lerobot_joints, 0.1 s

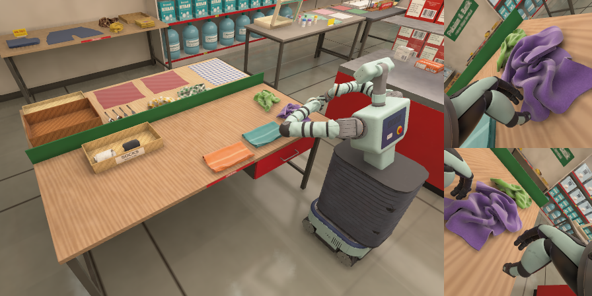R joints 86 50 -59 126 89 -121 127, 514 -78 832, 0 0 -100, 100 1 0, 40, tips 13 13 104, 18 66 105, 3 66 105. L joints 76 48 -57 121 79 -122 128, 534 102 781, 0 0 -100, -99 -13 0, 26, tips 13 -20 104, 18 -59 105, 4 -58 105. Torso joints 110. Base. Camera -421 1405 1814, 63 -44 -64, -58 -82 0
{"right_j1.pos": 85.6, "right_j2.pos": 50.4, "right_j3.pos": -58.6, "right_j4.pos": 125.7, "right_j5.pos": 88.8, "right_j6.pos": -121.3, "right_j7.pos": 126.9, "right_grip.pos": 49, "right_thumb_x.pos": 12.7, "right_thumb_y.pos": 13.4, "right_thumb_z.pos": 104.4, "right_index_x.pos": 17.6, "right_index_y.pos": 65.7, "right_index_z.pos": 105.5, "right_middle_x.pos": 3.2, "right_middle_y.pos": 65.8, "right_middle_z.pos": 105.4, "left_j1.pos": 75.8, "left_j2.pos": 48.5, "left_j3.pos": -57.0, "left_j4.pos": 121.4, "left_j5.pos": 79.2, "left_j6.pos": -121.9, "left_j7.pos": 127.6, "left_grip.pos": 32, "left_thumb_x.pos": 12.8, "left_thumb_y.pos": -20.3, "left_thumb_z.pos": 104.0, "left_index_x.pos": 17.9, "left_index_y.pos": -58.5, "left_index_z.pos": 105.1, "left_middle_x.pos": 3.6, "left_middle_y.pos": -58.5, "left_middle_z.pos": 105.0, "t1.pos": 110.3, "forward.pos": 0.0, "left.pos": 0.0, "turn_left.pos": 0.0}

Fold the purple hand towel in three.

{"right_j1.pos": 85.7, "right_j2.pos": 50.4, "right_j3.pos": -58.6, "right_j4.pos": 125.7, "right_j5.pos": 88.9, "right_j6.pos": -121.4, "right_j7.pos": 126.9, "right_grip.pos": 50, "right_thumb_x.pos": 12.8, "right_thumb_y.pos": 13.2, "right_thumb_z.pos": 104.4, "right_index_x.pos": 17.6, "right_index_y.pos": 65.8, "right_index_z.pos": 105.4, "right_middle_x.pos": 3.3, "right_middle_y.pos": 65.8, "right_middle_z.pos": 105.4, "left_j1.pos": 75.5, "left_j2.pos": 47.8, "left_j3.pos": -57.4, "left_j4.pos": 121.1, "left_j5.pos": 78.3, "left_j6.pos": -121.8, "left_j7.pos": 127.7, "left_grip.pos": 32, "left_thumb_x.pos": 12.9, "left_thumb_y.pos": -20.1, "left_thumb_z.pos": 104.0, "left_index_x.pos": 17.8, "left_index_y.pos": -59.1, "left_index_z.pos": 105.3, "left_middle_x.pos": 3.6, "left_middle_y.pos": -58.0, "left_middle_z.pos": 105.1, "t1.pos": 110.3, "forward.pos": 0.0, "left.pos": 0.0, "turn_left.pos": 0.0}
